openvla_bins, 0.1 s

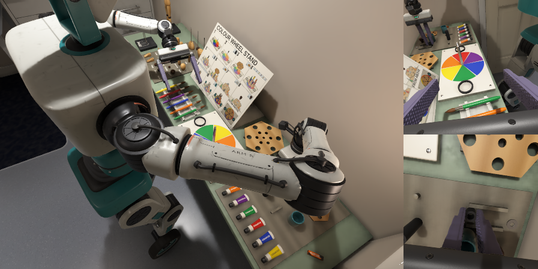R 317 137 835, -2 58 81, 89 -37 28, 21. L -73 -212 910, 33 94 -8, -92 31 -24, 128. Base. Camera 787, 2 -58 -82

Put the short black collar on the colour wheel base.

126 124 123 128 128 128 20 128 128 128 128 128 128 255 128 128 128
